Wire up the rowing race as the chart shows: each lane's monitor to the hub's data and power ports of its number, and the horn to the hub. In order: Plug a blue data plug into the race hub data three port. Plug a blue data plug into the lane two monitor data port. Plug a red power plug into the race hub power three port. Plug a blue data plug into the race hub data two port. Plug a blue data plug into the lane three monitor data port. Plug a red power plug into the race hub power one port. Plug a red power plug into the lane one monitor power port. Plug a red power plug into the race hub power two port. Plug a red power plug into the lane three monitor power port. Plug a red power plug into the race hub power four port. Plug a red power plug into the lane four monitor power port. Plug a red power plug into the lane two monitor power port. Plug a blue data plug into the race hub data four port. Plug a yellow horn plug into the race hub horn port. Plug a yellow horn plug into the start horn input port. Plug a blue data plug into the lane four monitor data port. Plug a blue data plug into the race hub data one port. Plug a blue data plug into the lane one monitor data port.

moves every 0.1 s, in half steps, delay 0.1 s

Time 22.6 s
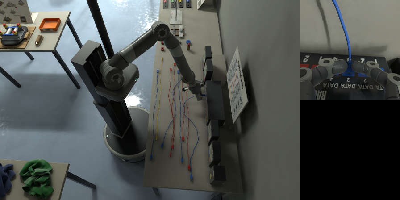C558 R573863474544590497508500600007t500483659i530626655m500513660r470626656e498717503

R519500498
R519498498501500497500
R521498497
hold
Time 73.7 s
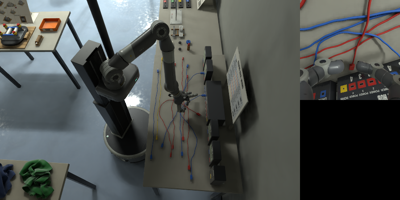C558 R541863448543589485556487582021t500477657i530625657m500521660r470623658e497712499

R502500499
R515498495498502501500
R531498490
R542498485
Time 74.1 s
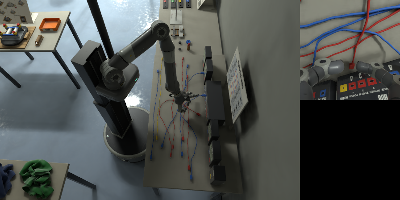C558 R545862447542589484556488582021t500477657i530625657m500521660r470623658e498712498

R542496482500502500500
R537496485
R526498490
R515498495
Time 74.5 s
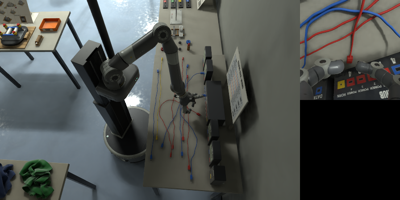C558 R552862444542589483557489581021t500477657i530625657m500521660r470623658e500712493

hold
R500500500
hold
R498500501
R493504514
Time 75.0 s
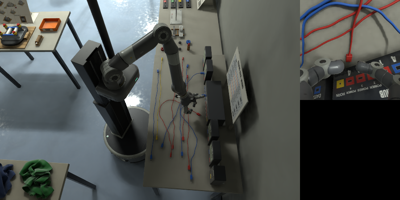C558 R553862443542589483557488581021t500477657i530625657m500521660r470623658e500711491

R488508526502500499500
R490506520
hold
hold
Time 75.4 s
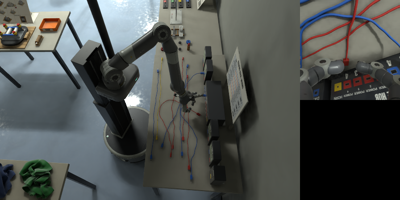C558 R552863447542589484557488581021t500477657i530625657m500521660r470623658e499712495

hold
hold
R509524496e511526504
R516548492e521550503
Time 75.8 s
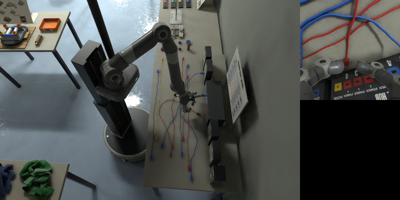C558 R552865447542589484557488581021t500477657i530625657m500521660r470623658e500715495

R511550495e519550502
R504536498e511538506
R497522499
R499510498
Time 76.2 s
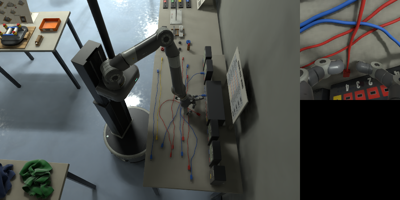C558 R554873446542589484557488581021t500477657i530625657m500521660r470623658e503722495

R499506498
Rt500500501
hold
Rt500499501
Rt500503501m500496500
Rt500504501m500495500
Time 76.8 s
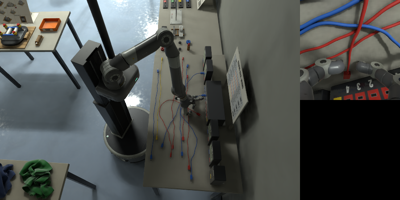C558 R554874446542589484557488581019t500478657i530625657m500520660r470623658e503724496

hold
Rt500504500m500495500
Rt500504500m500495500
Rm500495500
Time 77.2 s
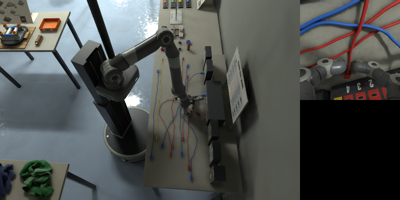C558 R554874446542589484557488581010t500481658i530625657m500515660r470623658e503724496

Rt500504500m500495500
Rt500504500m500495500
Rt500504500m500495500
Rt500504500m500495500
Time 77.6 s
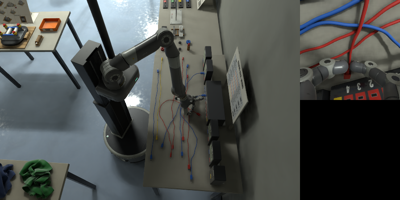C558 R554874446542589484557488581000t500486658i530625657m500509660r470623658e503724496

R501500502t500504500m500495500
R501490502t500505500m500495500
R496480502
R481484502t500506499
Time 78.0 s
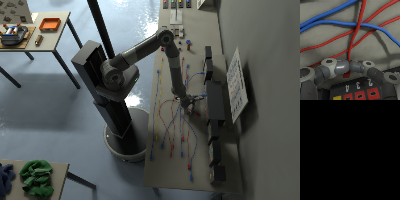C558 R553872446542589484557488581000t500488659i530625657m500507662r470623658e503722495

R466494507t500506498
R454500511t500507498
R449500513t500502498m500495497
R454500511i500499501m500499497r500501499
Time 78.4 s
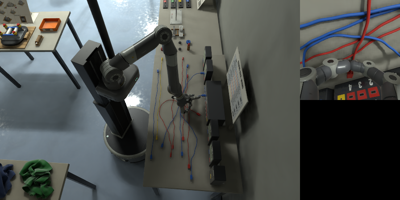C558 R544871448542589484557487581000t500489660i530625657m500508663r470623658e500721501

R468500506t500501498
R484500503t500502498
R496500500t500503498i500497503m500496497r500499500
Ri500493506r500498502
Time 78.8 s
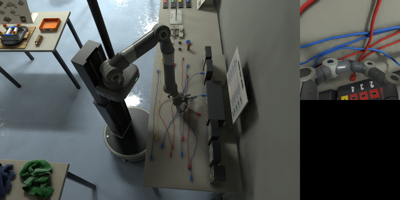C558 R540871449542589484557488581000t500489659i530624658m500509661r470622660e499721503

Rt500502498i500493506r500497503
Rr500501500
Rt500498499i500499500m500500499
Rt500491500i500504496m500508500r500504497
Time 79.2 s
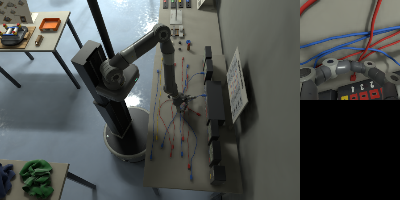C558 R540871449542589484557488581000t500489658i530617664m500509660r470619662e499721503

Rt500486501i500508494m500513500r500505496
Rt500488500m500512500
Rt500493500r500503497
Rr500502498
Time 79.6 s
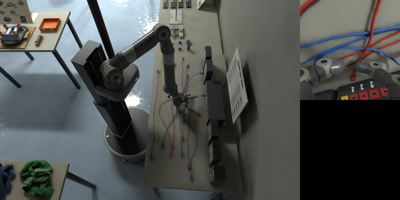C558 R540871449542589484557488581019t500477658i530624658m500520660r470623659e499721503

Rr500503497
R500498500
R498486501t500501500m500499500
R498472501
R499462498
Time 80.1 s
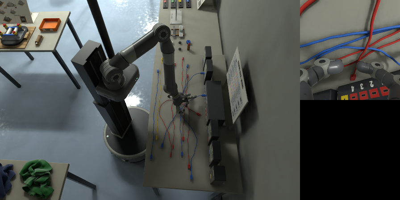C558 R540869450542589484557488581022t500476658i530624657m500522660r470622660e498718503

R499460498
R500476500
hold
R500500500
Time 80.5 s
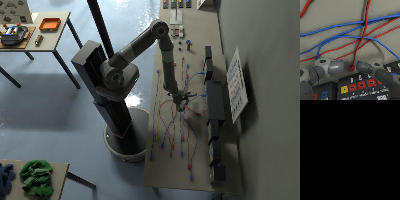C558 R539863449542589484557488581021t500477658i530624657m500521660r470622660e496712501

R500500500
R502498499
R516488492
R531480486
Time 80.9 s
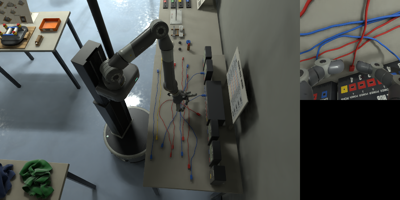C558 R540862449542589484557488581021t500477658i530624657m500521660r470622660e496711500

R545490479
R552502478e518504467
R546508480e518510472
R535508486e514510478
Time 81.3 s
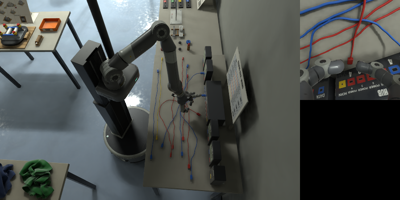C558 R549861445542589484557488581021t500477658i530624657m500521660r470622660e498710494

R518504491
hold
hold
hold
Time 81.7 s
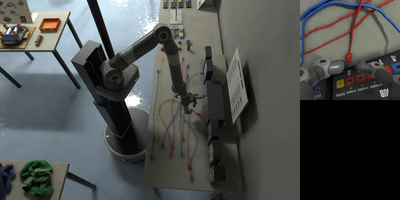C558 R554862443542589484557488581021t500477658i530624657m500521660r470622660e500712491

R493504514
R488508526
R490506520
hold
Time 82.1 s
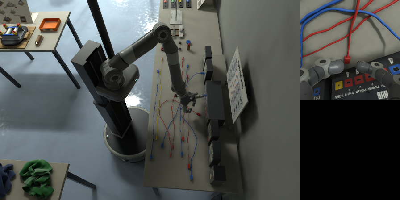C558 R552863447542589484557488581021t500477658i530624657m500521660r470622660e499713495

hold
hold
R507524497
R514548493
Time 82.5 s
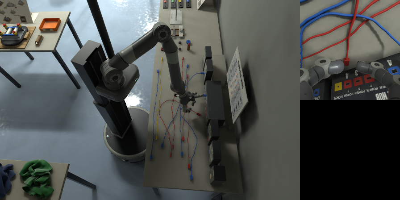C558 R552863447542589484557488581021t500477658i530624657m500521660r470622660e499713495

R510550493
R503538496
R497522499
R500512500
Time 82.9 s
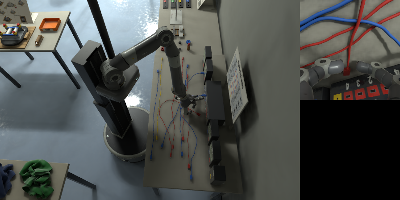C558 R554873446542589484557488581021t500477658i530624657m500521660r470622660e503722495

hold
hold
Rt500503501m500496500r500503497
R500502500t500504500m500495500
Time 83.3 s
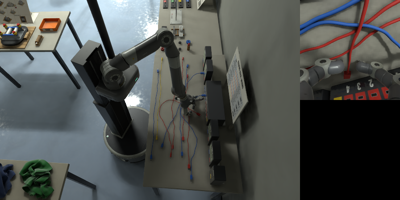C558 R554874446542589484557488581020t500478658i530624657m500520660r470622660e503724495

Rm500495500
Rt500504500m500495500r500503497
Rm500495500
Rt500503500m500495500
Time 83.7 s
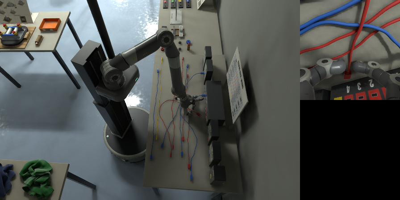C558 R554874446542589484557488581011t500481658i530624657m500515660r470621660e503724495

Rt500504500m500495500
Rt500504500m500495500
Rt500504500m500495500
Rt500504500m500495500
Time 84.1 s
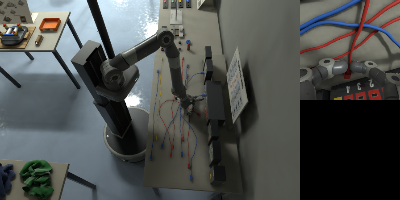C558 R554874446542589484557488581001t500484658i530624657m500508660r470621661e504724495

R501500502t500505500m500495500
R500490500m500495500
R496480502t500505499
R481484502t500506499
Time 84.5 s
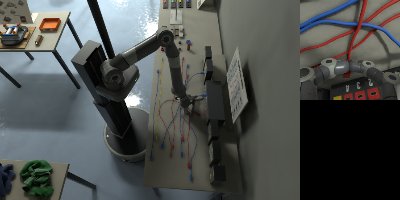C558 R554873446542589484557488581000t500487659i530624657m500506662r470621661e503723495

R464494508
R452500511t500506499m500496498
R449500513t500507498
R456500510t500502498m500495497
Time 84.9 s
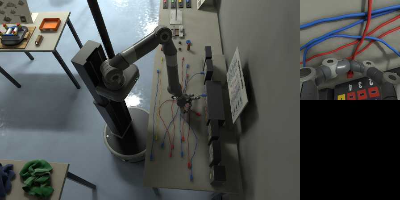C558 R544871448542589484557487581000t500489660i530624657m500508663r470621661e500721500

R468500506m500499497e490504525
R482500504t500500498m500499497
R494500501t500501498
Rt500502498i500497502m500496497r500502498
